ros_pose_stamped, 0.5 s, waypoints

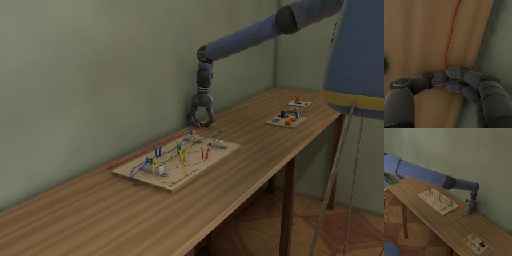R 927 -579 2, 10 -1 -100, 99 11 10, 0, tips 0 -14 157, 15 5 159, -15 7 160. Base. Camera -66 1033 604, 52 -80 -31, -84 -54 0
pose: {position: {x: 0.9268, y: -0.5793, z: 0.0021}, orientation: {x: 0.667, y: 0.743, z: 0.029, w: 0.039}}
gripper: {position: 0.0000}
thumb: {thumb_x: 0.0000, thumb_y: -0.0144, thumb_z: 0.1573}
index: {index_x: 0.0152, index_y: 0.0054, index_z: 0.1593}
middle: {middle_x: -0.0152, middle_y: 0.0072, middle_z: 0.1604}
base: {forward: 0.0000, left: 0.0000, turn_left: 0.000}

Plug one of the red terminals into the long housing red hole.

pose: {position: {x: 0.9277, y: -0.5786, z: 0.0211}, orientation: {x: 0.667, y: 0.743, z: 0.030, w: 0.040}}
thumb: {thumb_x: 0.0000, thumb_y: -0.0103, thumb_z: 0.1561}
index: {index_x: 0.0152, index_y: 0.0034, index_z: 0.1579}
middle: {middle_x: -0.0152, middle_y: 0.0020, middle_z: 0.1583}
